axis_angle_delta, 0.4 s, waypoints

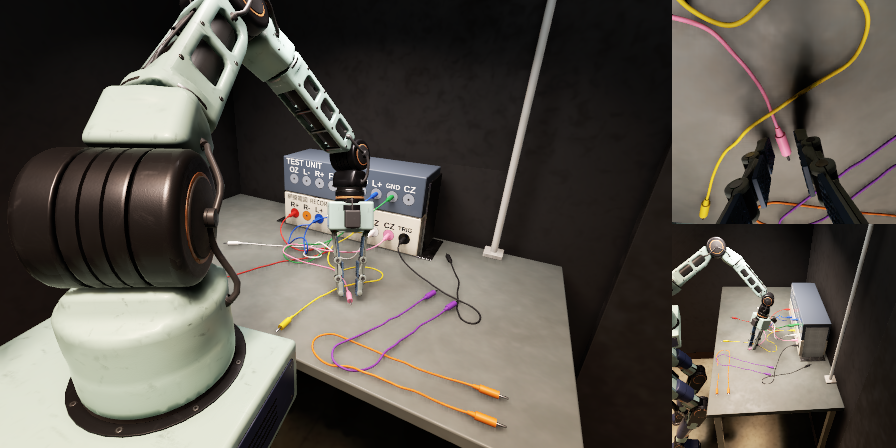R 464 -64 30, -32 -13 -94, 39 -92 0, 26. Base. Camera -157 -224 444, 88 28 -39, 31 -95 3

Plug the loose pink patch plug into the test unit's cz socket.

position: 0.0 0.0 -0.8; rotation: 0.03 -0.24 0.97 0.5; gripper: 1.6
